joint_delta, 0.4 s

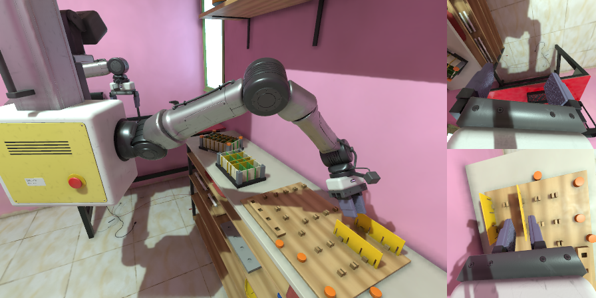R joints 32 127 -97 84 99 -55 -62, -82 -833 137, -52 -23 -82, -40 92 0, 26. L joints 113 19 -87 99 113 -97 82, 448 12 336, 0 0 -100, 0 100 0, 94. Torso joints 218. Base. Camera -563 -456 557, 91 0 -41, 0 -100 -1

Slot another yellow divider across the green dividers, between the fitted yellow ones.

R514467462479491532511500 B500500500
